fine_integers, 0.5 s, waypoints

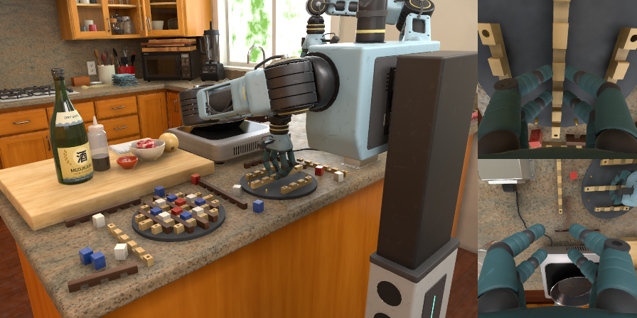R 405 -250 322, 0 0 -100, 0 100 0, 28, tips 19 -22 132, 19 22 131, -19 22 131, -19 -22 131. L 356 -34 38, 0 0 -100, 100 6 0, 8, tips 19 13 130, 19 -11 130, -19 -12 130, -19 12 130. Base. Camera -426 784 469, 73 -61 -32, -65 -76 -2
40515,-25030,32213,-49,-31408,-49,2779,1858,-2221,13161,1857,2178,13121,-1857,2179,13121,-1857,-2179,13121,35613,-3428,3791,-21536,-22812,25,828,1855,1348,13016,1857,-1099,13005,-1857,-1180,13020,-1857,1239,13043,0,0,0

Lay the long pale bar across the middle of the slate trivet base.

40511,-25032,32213,-48,-31411,-41,2764,1858,-2214,13164,1857,2255,13049,-1857,2256,13049,-1857,-2256,13049,35654,-3390,2886,-21571,-22788,18,0,1856,207,12581,1857,940,11966,-1857,993,11843,-1857,-917,11891,14,15,4
